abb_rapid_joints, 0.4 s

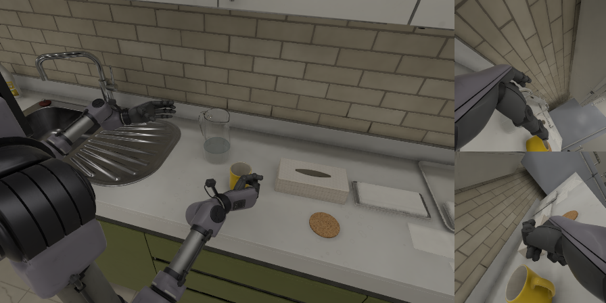R joints -9 11 113 144 30 -50, 553 -259 130, 93 34 -16, 35 -94 0, 0, tips 48 85 81, 20 34 102, 5 37 103, -11 37 59, -27 36 55. L joints 14 18 93 100 -46 20, 591 161 211, 10 -99 11, -99 -10 -2, 96, tips 15 12 123, 26 -105 124, 5 -106 125, -16 -106 122, -40 -102 103. Torso joints 541. Base. Camera -3 -522 749, 65 41 -64, 56 -83 3
T_ROB_R: MoveAbsJ [-8.5,11.1,112.8,144.3,29.9,-49.8], vmax, fine, tool0;
T_ROB_R: g_MoveTo 0.0;
T_ROB_R: Set_thumb [48.1,84.9,80.6];
T_ROB_R: Set_index [19.8,33.5,102.5];
T_ROB_R: Set_middle [5.0,36.6,103.1];
T_ROB_R: Set_ring [-11.2,37.1,58.9];
T_ROB_R: Set_little [-26.8,35.9,54.9];
T_ROB_L: MoveAbsJ [13.5,17.9,93.2,100.1,-46.2,20.3], vmax, fine, tool0;
T_ROB_L: g_MoveTo 96.0;
T_ROB_L: Set_thumb [15.1,12.0,123.1];
T_ROB_L: Set_index [25.9,-105.5,124.4];
T_ROB_L: Set_middle [5.0,-106.2,125.3];
T_ROB_L: Set_ring [-16.1,-106.4,121.7];
T_ROB_L: Set_little [-39.7,-102.1,103.2];
Set_torso [540.6];
Set_base [0.0,0.0,0.0];

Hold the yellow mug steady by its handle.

T_ROB_R: MoveAbsJ [-8.4,11.4,113.5,145.2,30.6,-50.5], vmax, fine, tool0;
T_ROB_R: Set_thumb [48.2,84.8,80.6];
T_ROB_R: Set_index [19.7,33.6,102.5];
T_ROB_R: Set_middle [5.0,36.2,103.0];
T_ROB_R: Set_ring [-10.8,37.2,58.8];
T_ROB_R: Set_little [-27.1,35.9,54.8];
T_ROB_L: MoveAbsJ [13.6,17.9,94.0,99.4,-46.1,21.4], vmax, fine, tool0;
T_ROB_L: Set_thumb [15.0,11.9,123.1];
T_ROB_L: Set_index [25.9,-105.4,124.4];
Set_torso [497.7];
Set_base [0.1,-0.1,0.0];
